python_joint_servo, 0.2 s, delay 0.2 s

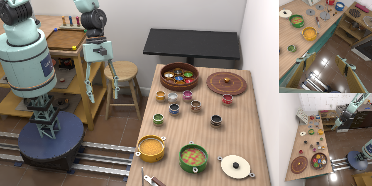R joints 25 34 125 -87 19 -62, 631 -405 211, 15 -43 -89, -87 -49 9, 92. Torso joints 216. Camera 1015 -1374 1050, -17 76 -63, 98 19 -4
arm.servo_j([0.441, 0.596, 2.188, -1.527, 0.330, -1.078])
arm.gripper.move(0.092)
torso.move(0.216)

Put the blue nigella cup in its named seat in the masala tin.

arm.servo_j([0.319, 0.688, 2.139, -1.955, 0.455, -0.690])
arm.gripper.move(0.068)
